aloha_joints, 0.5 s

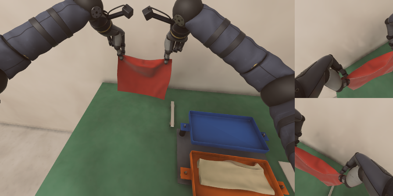R joints 87 19 -63 84 53 -94 63, 640 -46 339, 1 13 -99, 99 -11 0, 0, tips 14 31 124, 18 45 124, 6 45 63, -10 43 56, -22 42 51. L joints 96 34 -76 81 73 -76 43, 664 137 340, -2 -12 -99, -99 11 1, 2, tips 15 -26 124, 19 -40 122, 7 -45 63, -10 -43 56, -22 -42 51. Torso joints 752. Base. Head 3 45. Camera 132 4 616, 71 4 -71, 5 -100 0
[1.675, 0.589, -1.325, 1.408, 1.272, -1.329, 0.755, 0.02, 0.015, -0.026, 0.124, 0.019, -0.040, 0.122, 0.007, -0.045, 0.063, -0.010, -0.043, 0.056, -0.022, -0.042, 0.051, 1.526, 0.330, -1.096, 1.463, 0.918, -1.642, 1.106, 0.00, 0.014, 0.031, 0.124, 0.018, 0.045, 0.124, 0.006, 0.045, 0.063, -0.010, 0.043, 0.056, -0.022, 0.042, 0.051, 0.752, 0.000, 0.000, 0.000, 0.053, 0.785]

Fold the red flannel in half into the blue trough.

[1.677, 0.581, -1.326, 1.405, 1.269, -1.331, 0.759, 0.00, 0.017, -0.042, 0.120, 0.020, -0.030, 0.117, 0.007, -0.045, 0.063, -0.011, -0.043, 0.056, -0.022, -0.041, 0.051, 1.525, 0.338, -1.093, 1.467, 0.920, -1.641, 1.103, 0.00, 0.016, 0.047, 0.119, 0.020, 0.033, 0.118, 0.006, 0.045, 0.063, -0.010, 0.043, 0.055, -0.022, 0.042, 0.051, 0.752, -0.007, 0.000, -0.090, 0.053, 0.784]
